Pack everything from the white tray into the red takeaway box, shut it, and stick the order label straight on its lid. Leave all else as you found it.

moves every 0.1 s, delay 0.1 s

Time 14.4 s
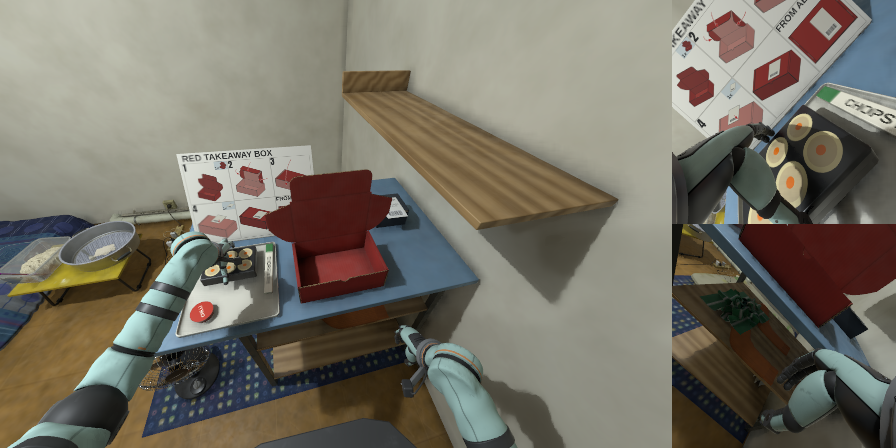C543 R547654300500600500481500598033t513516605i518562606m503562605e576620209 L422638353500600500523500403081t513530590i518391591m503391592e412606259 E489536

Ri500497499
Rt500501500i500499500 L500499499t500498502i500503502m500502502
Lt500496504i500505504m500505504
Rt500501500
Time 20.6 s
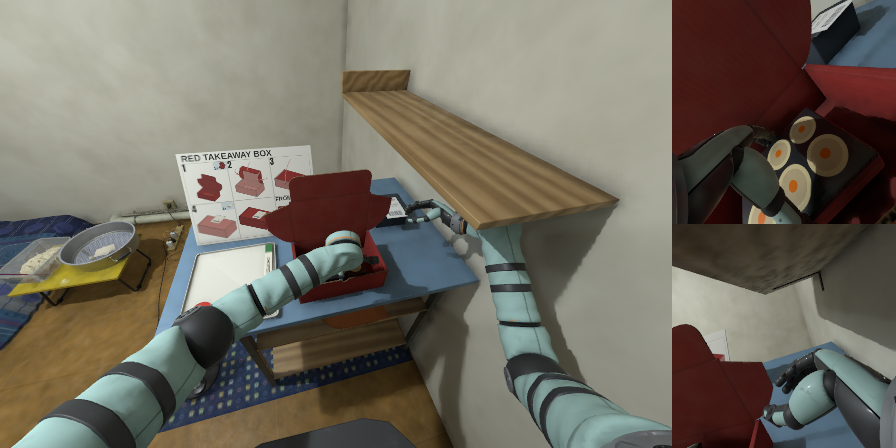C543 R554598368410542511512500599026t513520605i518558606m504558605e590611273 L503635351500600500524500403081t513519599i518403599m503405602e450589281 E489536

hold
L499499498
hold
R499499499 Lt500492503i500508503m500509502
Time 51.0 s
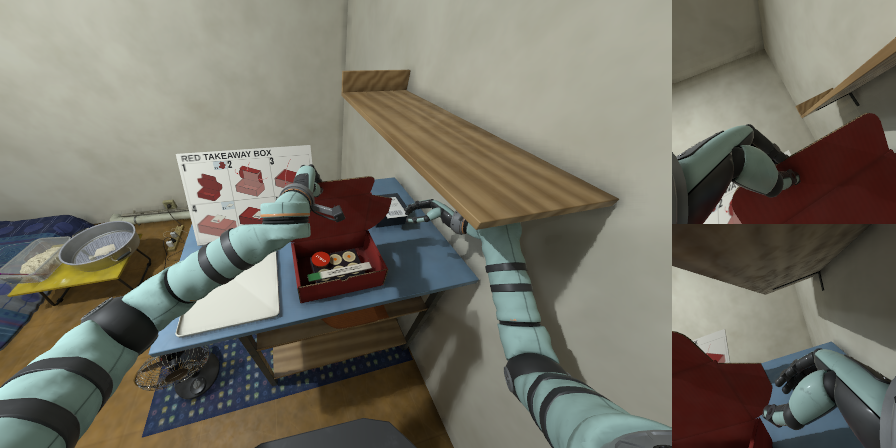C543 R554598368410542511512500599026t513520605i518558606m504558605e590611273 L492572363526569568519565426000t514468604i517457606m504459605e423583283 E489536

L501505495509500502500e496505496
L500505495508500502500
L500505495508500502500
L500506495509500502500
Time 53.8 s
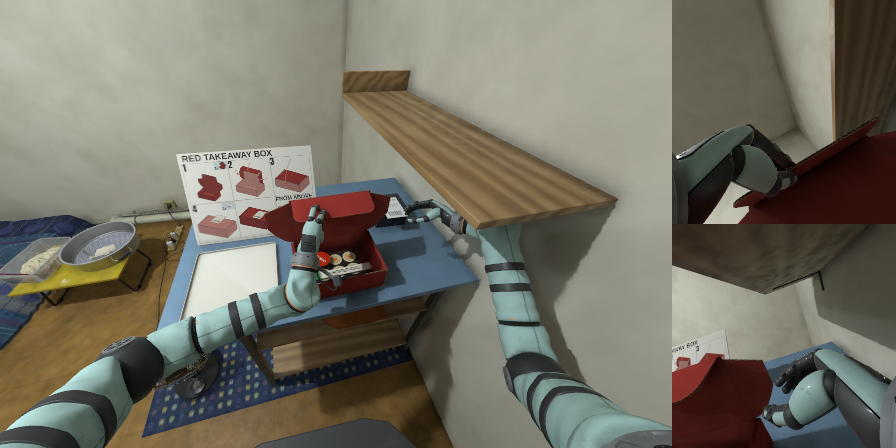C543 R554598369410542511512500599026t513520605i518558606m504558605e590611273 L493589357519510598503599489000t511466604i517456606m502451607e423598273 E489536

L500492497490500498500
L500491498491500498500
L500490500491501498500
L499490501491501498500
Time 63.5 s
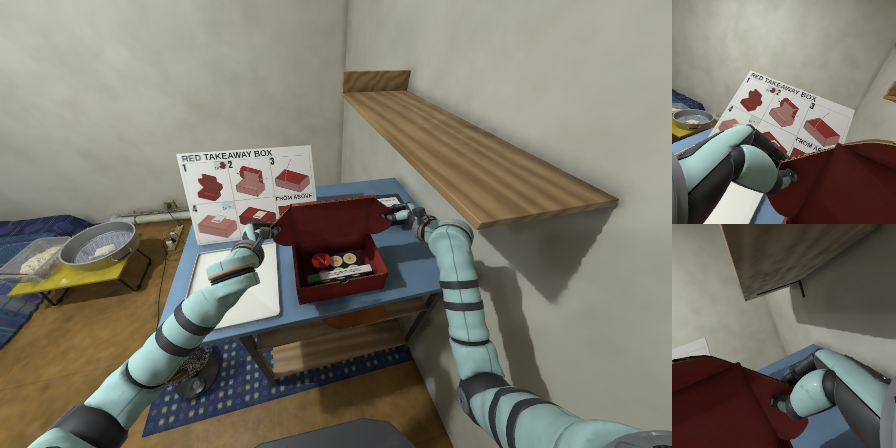C543 R536598370419542540544500590000t513534604i516544604m503544604e570619269 L464597353556542571579500438000t513466604i516457605m505456605e414609255 E489536

R493501494500505500500e496503494 L508500497500496500500
R493501493500505500500e496503494 L508501497500497500500
R493500493500504500500t501520490m501495497e496503494 L508501497500497500500
R493500494500504500500e495503494 L508501497500496499500
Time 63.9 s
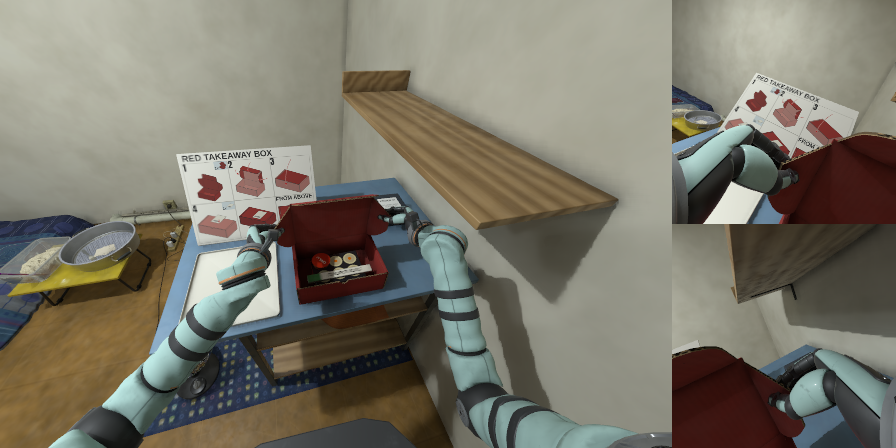C543 R535599367422541547552500585000t515533604i519544605m503543604e569621266 L466598351551542575582500443000t513467604i516457605m505457605e419612255 E489536

R493501494500504501500t500521490i497486493e495503494 L508501497500496499500
R493501494500504501500e495503494 L507502497500496500500
R492501493500504500500e495503494 L508502498500496500500
R492501494500504500500e495502495 L508501498500496500500
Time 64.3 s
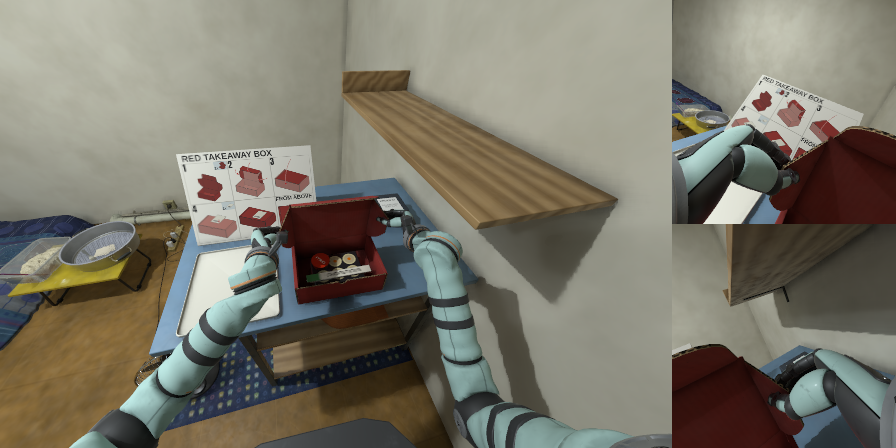C543 R534599365426541554559500581000t515533604i521544605m505544604e567622263 L468598350546541579586500449000t514467604i516457605m505457605e424614254 E489536

R492501494500504500500e495502495 L507501497500496500500
R491501494500504500500e496502495 L508502497500497499500
R491502494500504500500e496502495 L509502497500497499500
R491502495500503500500e496502495 L509502497500497499500
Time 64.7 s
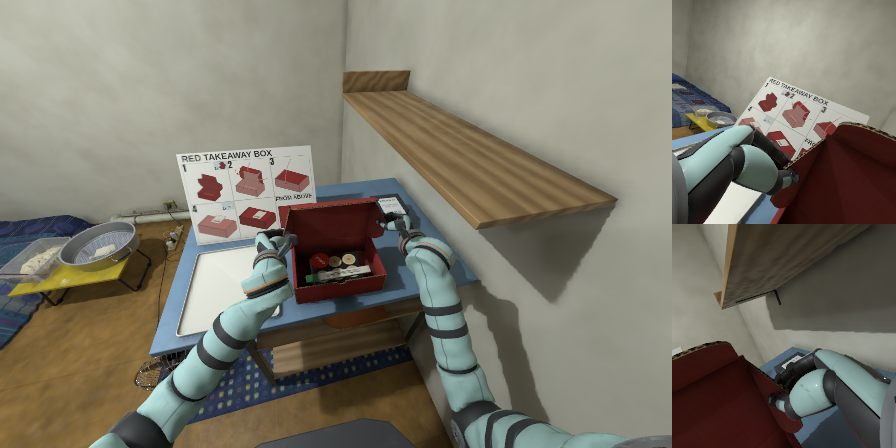C543 R533600363431540560566500575000t516534604i522545605m505545604e565624260 L470599349540541582590500456000t514467604i516456605m505456605e429616254 E489536

R491503495500503500500e496502495 L509503497500497499500
R491503495500503500500e496502495 L510503497500497499500
R491503495500503500500t498520491i495484493m499493497e496502496 L510504497500498499500
R490503495500503500500e497501496 L510504498500498499500
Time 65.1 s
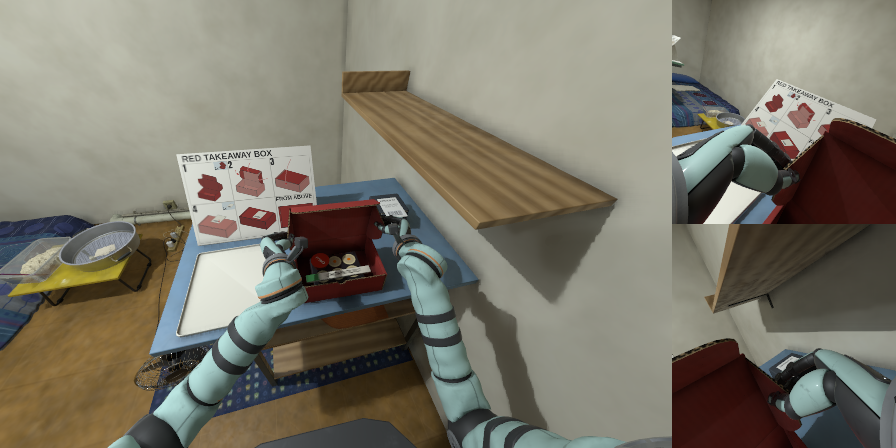C543 R532600362436539566572500570000t516534603i522546605m504545604e562624257 L472599347534540585593501463000t514467604i516455605m505455605e435617253 E489536

R491504495499503500500e497501496 L511505498499498499500
R493506495499503501500t500518491i501481491m501491496e497501495 L511506497500498499500
R494507495500503501500e498502494 L511508495500499499500t502478490
R494508494500503501500t500518492i502482492e500502493 L511510495501500499500
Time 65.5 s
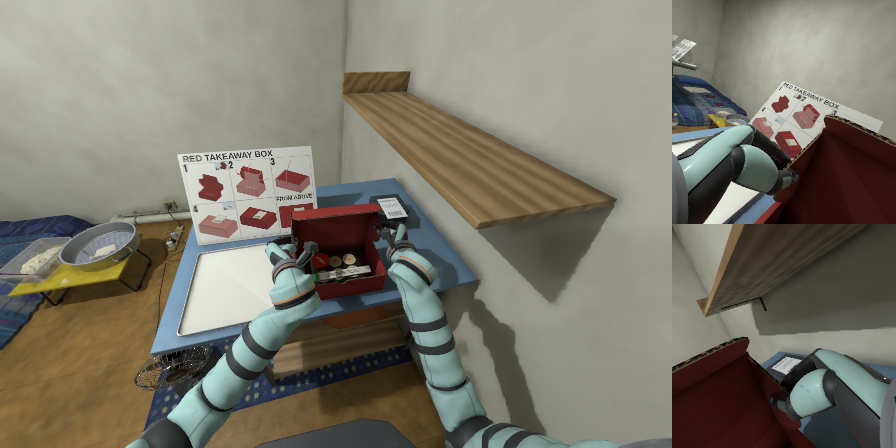C543 R531601360441539571577499564000t514535603i515547605m503547605e561625255 L475601346528538588595501469000t514467604i516454606m505454606e440618252 E489536

R494508494500502502500e501502492 L510511494501501498500
R495509494500502502500e501502491 L509512493501502498500t501479490m499512493
R496510494501503502500e502502491 L508512494501503498500
R496512494501503502500e505501491 L507513494501503498500t500480491i500520491m500512494
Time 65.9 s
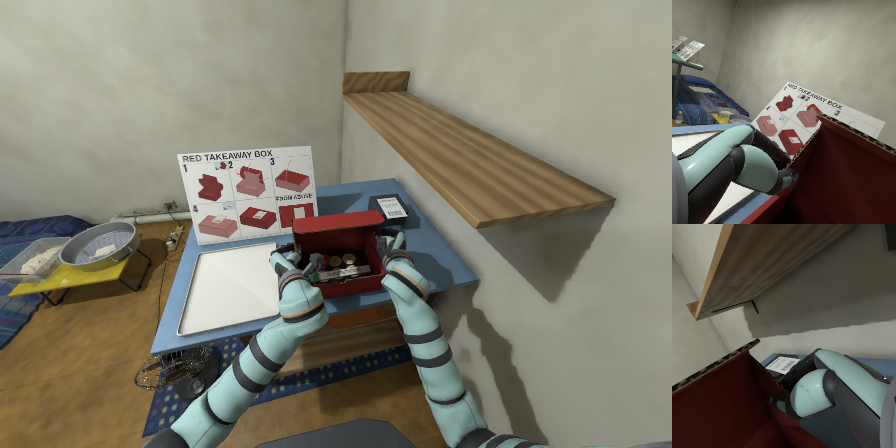C543 R531604357446536576582499558000t514535603i516546605m504546605e561626251 L477605343526535590596501472000t515466604i516452606m503453606e441620249 E489536

R497514493501502502500e510501492 L507513494501503498500m502510495
R499515494501502502500t499518492e514500493 L506513495501503498500
R501517495501501501500e516500494 L505513496
R501517495501500501500e518499495 L504512496501503498500t501481491i499520491m501512494
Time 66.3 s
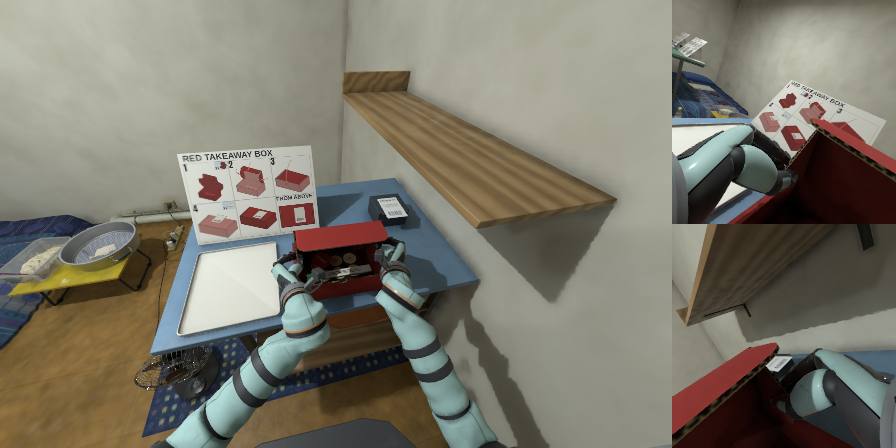C543 R531608354450532581585499553000t514534603i516546605m504546605e565627247 L478610340526532591596501472001t513466604i517452606m503453606e440621245 E489536

R502517496500500502500t498518491i500482491e516499495 L504512496501503498500
R502514497500500502500e509499495 L504508497500503499500
L504504499m499514493
R498504501t497520491i498485493m500494497
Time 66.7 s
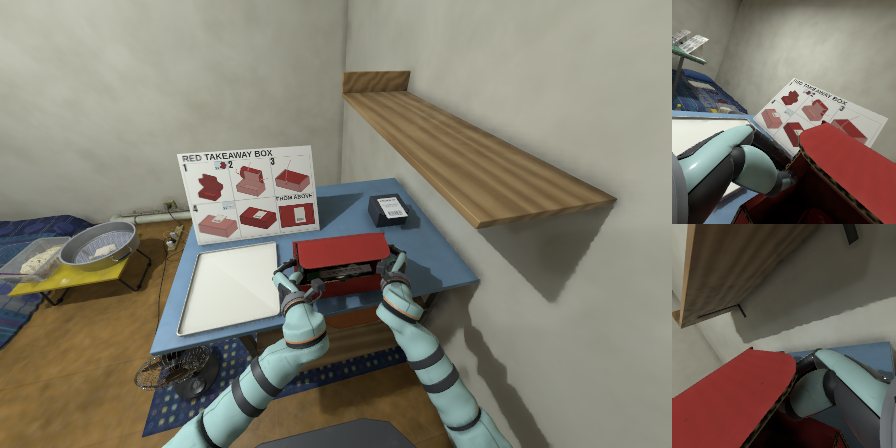C543 R533614351451528582586500551000t514533604i519544605m504544604e570626244 L478614338527529592596501472001t512466603i517453606m505452607e438622242 E489536

L503499500t504480492m501512494
Lm504508496
hold
Ri500484493 Li499520490m501511494
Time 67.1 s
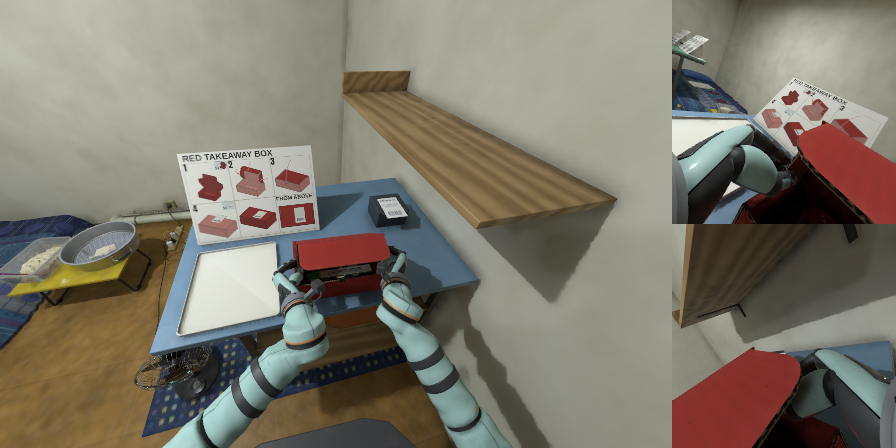C543 R533614351451528582586500551000t513533604i516545605m503544604e570626243 L478615338527529592596501472001t512467604i517453606m503453606e438622242 E489536

Rt499522490i500483492 Lt503483493i499517493m500510495
Rt499524488i499481491m501493497 Lt501493497i500507497m500504498
L504499499t500501500i499500500m501499500
Rm501492496 Lt500501500i499499500m501498500
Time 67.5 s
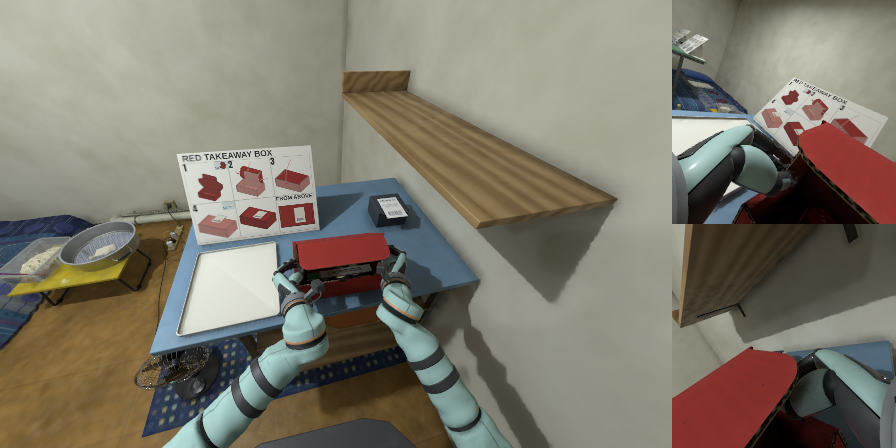C543 R533614351451529582586500551000t514534604i519545605m504544604e570626243 L478615337527529592596501472002t512467604i519452606m502453606e438622242 E489536

L502498498t500501500i499499500m500498500
L501498498t500502500i500500499m501498500
L501499497t500504500i499497499m501495500
L502499492t500511500i500491498m501488499
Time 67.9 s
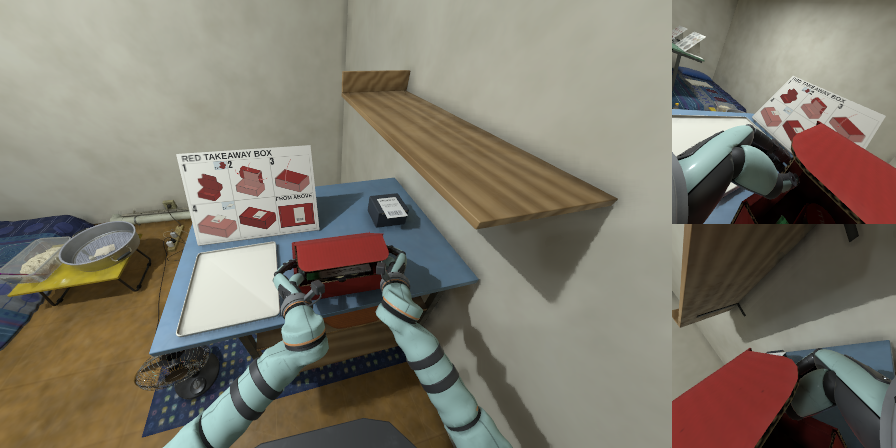C543 R533614351451529582586500551000t514533604i518544605m505544605e570626243 L478615337529530591595500470008t512470604i517448607m503450606e437622241 E489536

L503499486t501515501i500485498m500490499
L502497480500501500500t501518501i500481497m500485499
L500495477499502501500t501519500i500483499m500484499
L492491483496506503500t500519500i500485501m500483500e482500492
